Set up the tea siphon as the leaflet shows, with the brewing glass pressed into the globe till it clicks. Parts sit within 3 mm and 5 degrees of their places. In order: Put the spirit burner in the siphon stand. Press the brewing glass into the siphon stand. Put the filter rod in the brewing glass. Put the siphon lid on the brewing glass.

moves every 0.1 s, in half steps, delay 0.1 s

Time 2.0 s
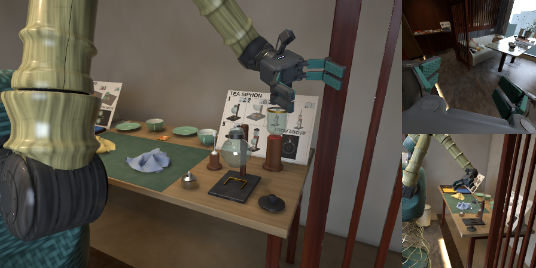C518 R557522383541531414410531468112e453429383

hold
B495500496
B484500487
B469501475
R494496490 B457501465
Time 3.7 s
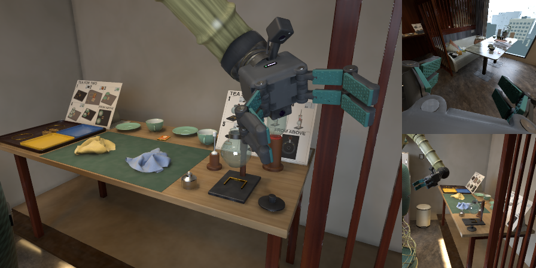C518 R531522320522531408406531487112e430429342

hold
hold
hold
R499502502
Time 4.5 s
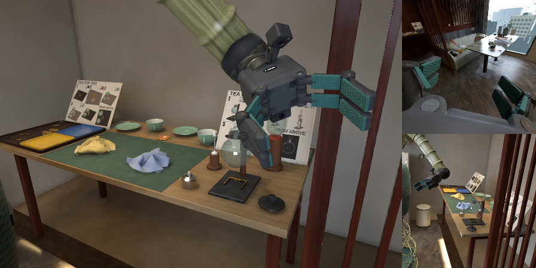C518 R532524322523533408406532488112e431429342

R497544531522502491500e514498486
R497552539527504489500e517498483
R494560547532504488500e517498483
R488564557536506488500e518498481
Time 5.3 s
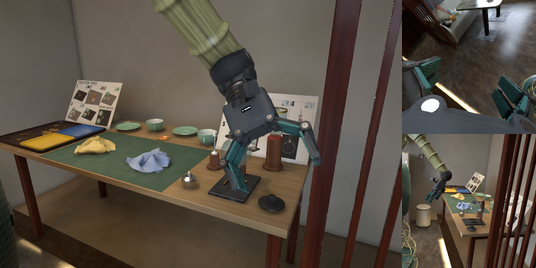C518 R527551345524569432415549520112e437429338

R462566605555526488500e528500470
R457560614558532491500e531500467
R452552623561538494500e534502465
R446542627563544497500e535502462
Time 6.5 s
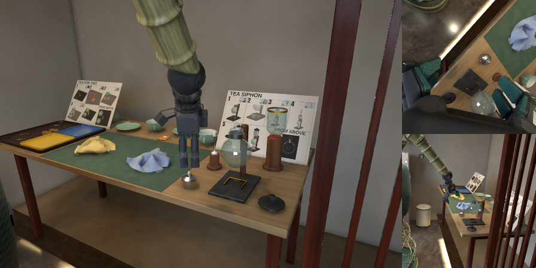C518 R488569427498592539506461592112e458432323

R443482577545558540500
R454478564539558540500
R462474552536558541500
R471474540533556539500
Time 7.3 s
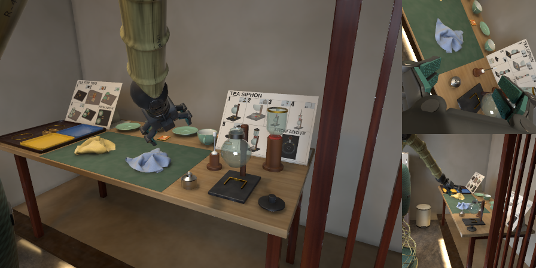C518 R473560448509562578588459522112e480442316

R503488492517544529500
R502490488513542528500
R503494486510538525500
R504496484510534520500e522518491
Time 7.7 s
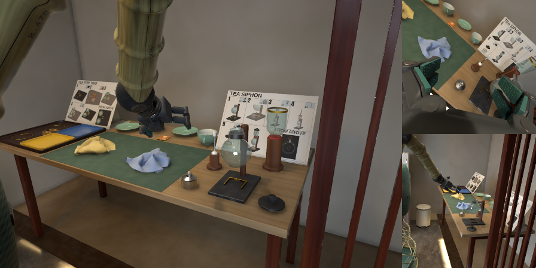C518 R474557446523557579597480487112e488448312

R506498483508532518500e525520490
R507498481505528517500e520516492
R502500484504522512500
R501500485505518510500
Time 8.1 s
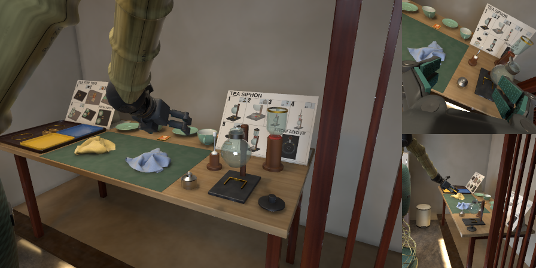C518 R475557442533557575593495464112e493451310

R502500490504512508500e508508495
R503500492501508504500e506506496
R501500496499506502500
hold
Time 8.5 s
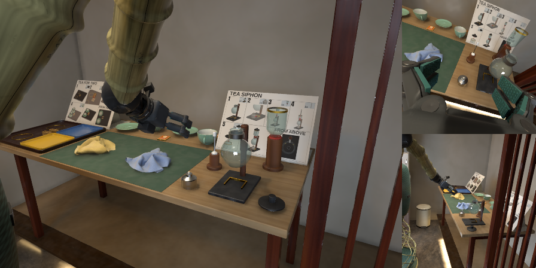C518 R476557439536557573590500456112e495453309

hold
hold
R500520500503500499500
R501542503507500498500
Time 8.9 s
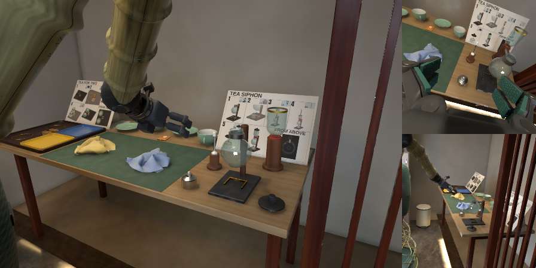C518 R476557440537557573589500455112e495453310

R502564505510500495500
R503580503515500493500
R501590504519500490500
R502594507520500490474e570606578
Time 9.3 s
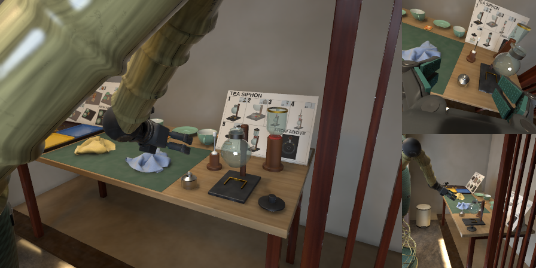C518 R476572440539549578589500455112e507466319

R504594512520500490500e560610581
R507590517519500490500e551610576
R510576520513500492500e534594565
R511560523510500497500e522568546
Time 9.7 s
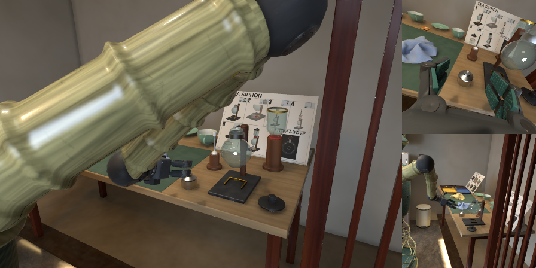C518 R477590443542537583589500455086e520489335

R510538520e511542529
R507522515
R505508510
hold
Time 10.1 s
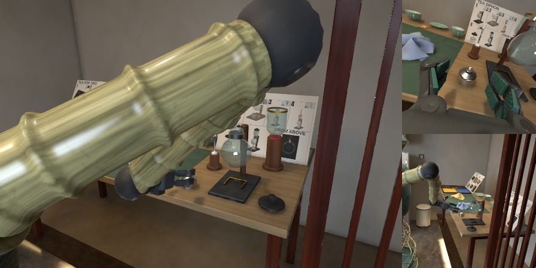C518 R480599447543533584589500455086e523499342

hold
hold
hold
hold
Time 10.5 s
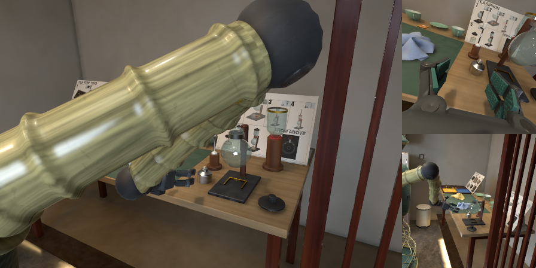C518 R480600448543533584589500455086e523499343

hold
R520494509501502498500
R543492522
R557494531500502500500
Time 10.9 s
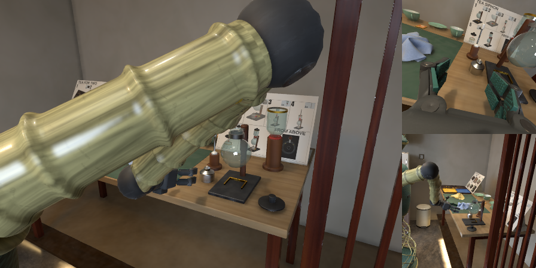C518 R483599449544532584589500454086e523499342

R557500536500504500500e503500492
R544504533e499500504
R523508525
R510504512
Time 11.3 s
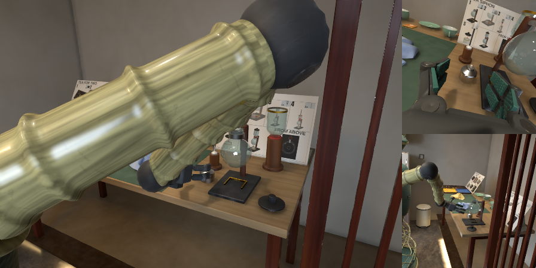C518 R493599456545532583588500452086e524499340

hold
hold
hold
hold
hold
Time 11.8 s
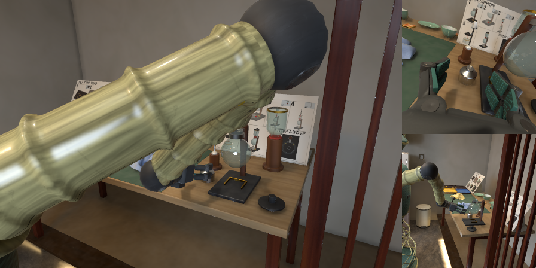C518 R494599457545532583588500452086e524499341

R509510516500500500492
R518520532
R527526544
R531526545
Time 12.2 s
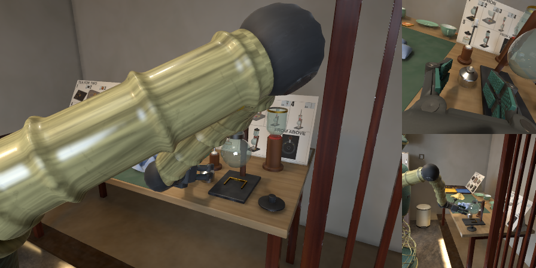C518 R497602462545532583588500452078e524502343

R524520539e501516522
R518516532e497508520
R516512527
R515508522
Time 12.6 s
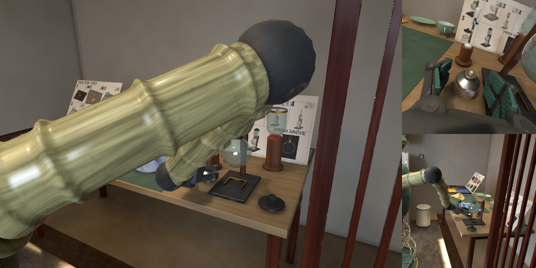C518 R502607470545532583588500452078e524506348

R508502513
hold
hold
R498500499500500500460
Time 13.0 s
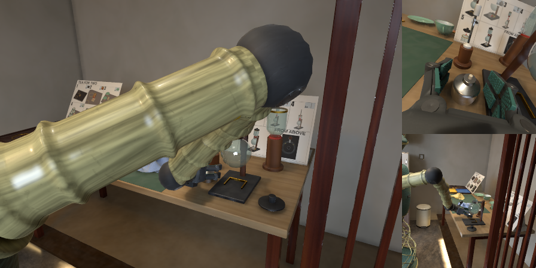C518 R504608472545532583588500452078e524507350

R500500500499500502460
R500500500500500500460
R500498500500500500460
R498500499500500500490
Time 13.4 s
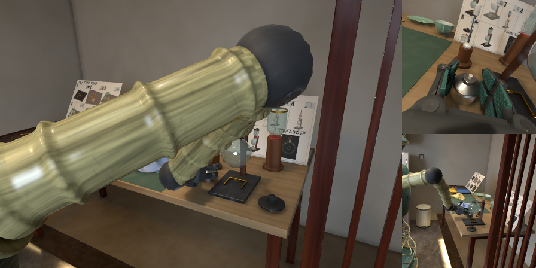C518 R504608472545532583588500452053e524507350

R500500500500500500490
R499498502500500500490
hold
hold
R498500499
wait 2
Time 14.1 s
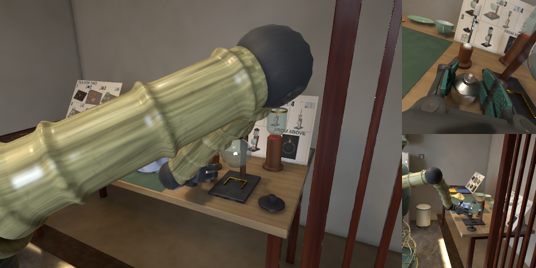C518 R504608473545532583588500452053e524507350

hold
R499480497
R495462490
R486454469
R477460445e498460459
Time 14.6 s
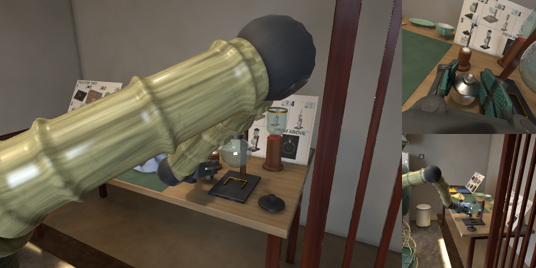C518 R503603471545533583588500452053e523504348

R480468425e503466444
R491480412e514478424
R514490407e519490411
R534496412e521498401
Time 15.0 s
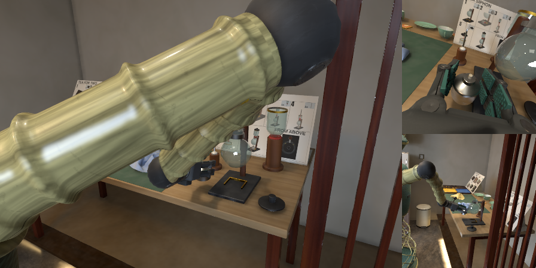C518 R500597456545533583588500452053e525497335

R555506429e521510401
R571512451e518518413
R573518481e513520445
R558522504e509520480
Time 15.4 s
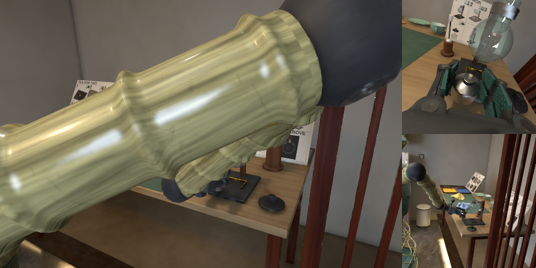C518 R513598440545532583588500452053e529499315

R537520515e508516503
R518514515e504510512
R505506508
hold
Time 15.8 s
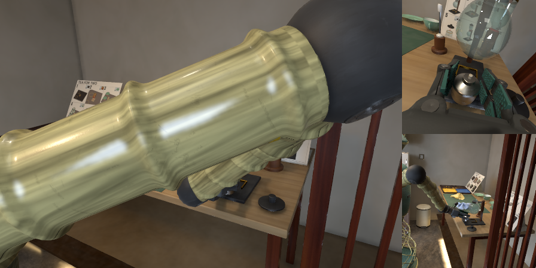C518 R520602443545532583588500452053e531503314

hold
hold
R509504516
R516506531
R519506536
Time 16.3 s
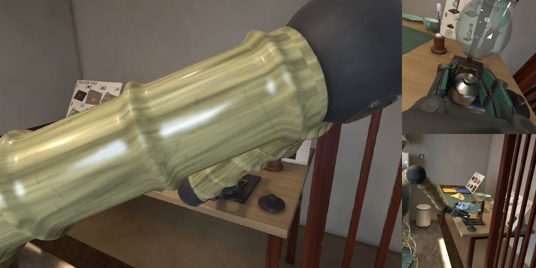C518 R520602443545532583588500452053e531503315

R518504534
R517502529
R515500529
R513498528e496498522
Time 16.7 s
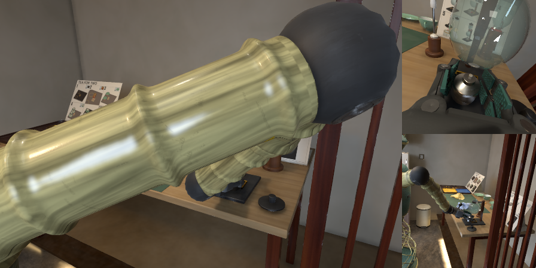C518 R525604452545532583588500452053e531505320

R512500526e497498520
R509504516e500504513
R502506505e502508505
R500504500e502504501
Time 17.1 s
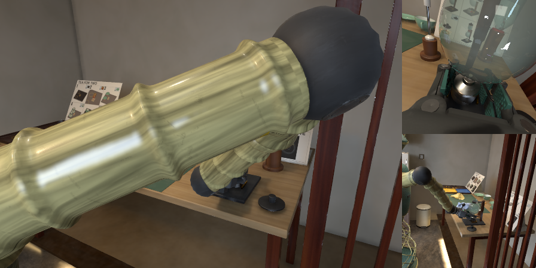C518 R528604457545533583588500452053e530505324

hold
hold
R499500502500498500521
hold
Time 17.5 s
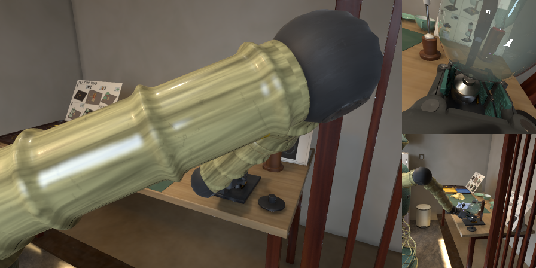C518 R528605457545533583588500452053e530506324

hold
R498500499
hold
hold
hold
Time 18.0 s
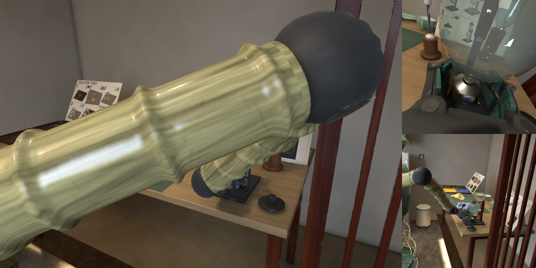C518 R528605457544532583588500453074e531506324

R490498481
R478494460
R467482444500502500500e496478464
R458470440497504501532
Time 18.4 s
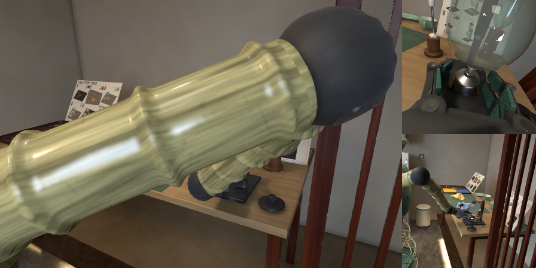C518 R525604451545533583588500453074e531506321

R456446452494504504500
R462422469492504505500
R477406492492506505500e448398485
R491402512492508505500
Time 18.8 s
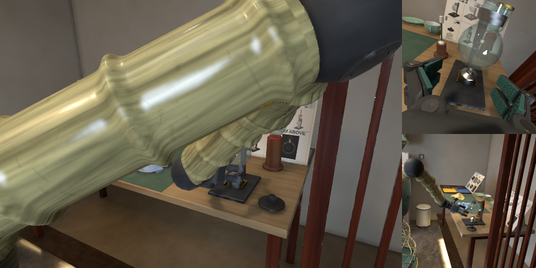C518 R517591442546537581587501450106e527493312

R509402529490508505500
R523406538490506505500
R537412545490506505500e426410522
R544422550489508507500e424416534
